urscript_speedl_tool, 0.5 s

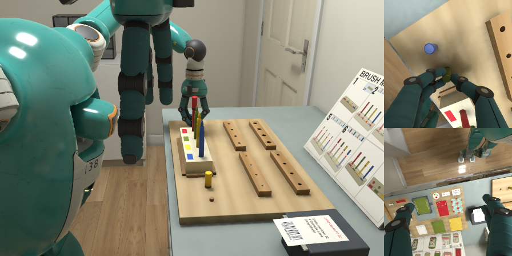R -44 120 336, 0 100 0, 4 0 100, 126, tips 0 -75 146, 12 74 147, -12 74 147. L 12 429 1134, 0 100 0, 91 0 -42, 7, tips 0 13 146, 12 -12 147, -12 -11 147. Base. Camera 493, 1 37 93, 100 -1 0

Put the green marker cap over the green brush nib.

speedl(in_tool([0.000, 0.000, 0.000, 0.00, 0.00, 0.00]), a=5) # right
rq_move(0) # right
set_thumb([0.000, 0.000, 0.000]) # right
set_index([0.000, 0.000, 0.000]) # right
set_middle([0.000, 0.000, 0.000]) # right
speedl(in_tool([-0.003, 0.003, -0.101, 0.00, 0.00, 0.00]), a=5) # left
rq_move(255) # left
set_thumb([0.000, 0.000, 0.000]) # left
set_index([0.000, 0.000, 0.000]) # left
set_middle([0.000, 0.000, 0.000]) # left
set_base([0.000, 0.000, 0.000])
